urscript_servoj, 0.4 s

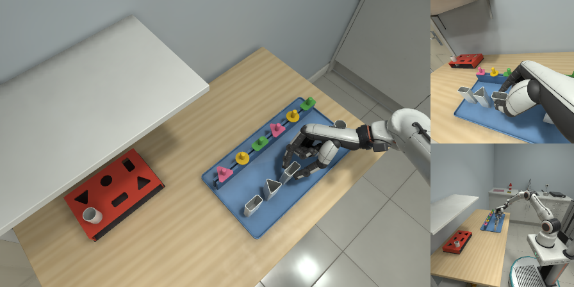R joints 72 55 70 -96 -93 143, 452 -487 94, 19 68 -71, 96 -27 0, 9, tips 21 43 177, 23 84 178, 9 62 99, -14 57 88, -30 57 79. Torso joints 504. Base. Camera 464 -120 839, 26 -37 -89, -84 -55 -2
servoj([1.2536, 0.9540, 1.2230, -1.6723, -1.6175, 2.4916])
rq_move(239)
set_thumb([0.021, 0.043, 0.177])
set_index([0.023, 0.084, 0.178])
set_middle([0.009, 0.062, 0.099])
set_ring([-0.014, 0.057, 0.088])
set_little([-0.030, 0.057, 0.079])
set_torso([0.504])
set_base([0.000, 0.000, 0.0000])

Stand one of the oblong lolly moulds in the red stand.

servoj([1.2506, 0.8020, 1.2916, -1.6491, -1.6441, 2.6003])
rq_move(255)
set_thumb([0.022, 0.048, 0.176])
set_index([0.023, 0.080, 0.177])
set_middle([0.009, 0.062, 0.097])
set_ring([-0.015, 0.058, 0.086])
set_little([-0.030, 0.057, 0.078])
